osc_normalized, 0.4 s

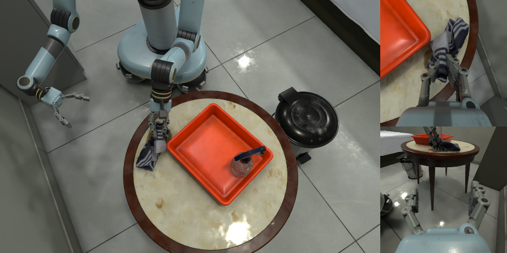R 606 -120 500, 19 96 -20, 98 -17 8, 104. L 624 217 543, 58 -2 -82, 29 -93 22, 5. Camera 905 452 1397, -36 -14 -92, -26 96 -5

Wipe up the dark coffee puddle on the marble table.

[0.000, 0.000, 0.000, 0.000, 0.000, 0.000, -1.00, -0.232, 0.104, -0.021, 0.034, 0.001, 0.000, 0.88]
